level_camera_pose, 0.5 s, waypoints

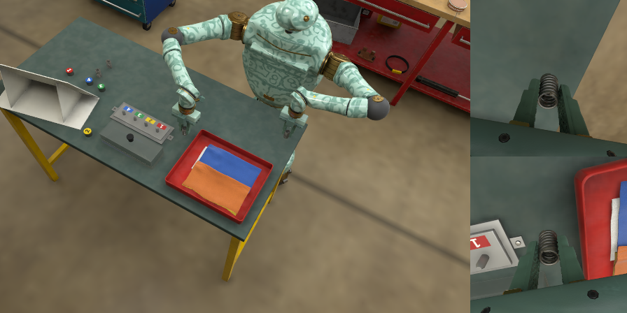R -98 1346 938, -8 99 -15, 88 0 -47, 23. L 356 1353 955, -7 99 -14, 89 0 -45, 23. Base. Camera 2271, 8 85 52, 100 -9 0
R476837484492599485588500453023 L589838489493599486589500455023 B500500500

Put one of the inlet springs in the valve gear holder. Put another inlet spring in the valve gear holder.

R479830484492599485588500453019 L583830484493599486589500455018
